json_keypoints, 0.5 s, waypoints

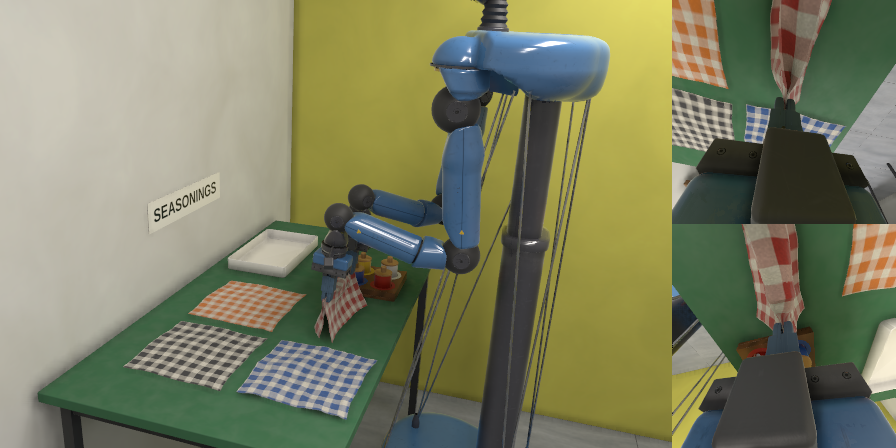R 358 59 919, 10 -1 -100, 99 -2 10, 2. L 364 258 916, 10 0 -99, -99 3 -10, 3. Base. Camera -78 1690 1614, 27 -91 -31, -95 -30 4
{"right": {"points": [346.1, 60.3, 1038.1, 346.8, 59.4, 917.6, 369.0, 58.9, 919.8]}, "left": {"points": [351.8, 258.3, 1035.3, 352.3, 258.3, 914.8, 375.5, 257.6, 917.1]}, "base": [0.0, 0.0, 0.000]}

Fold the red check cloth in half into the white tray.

{"right": {"points": [395.8, 46.4, 1081.9, 412.7, 44.4, 962.6, 434.7, 43.9, 967.9]}, "left": {"points": [400.4, 242.7, 1078.7, 419.3, 242.4, 959.8, 438.7, 241.7, 964.5]}, "base": [0.0, 0.1, 0.000]}
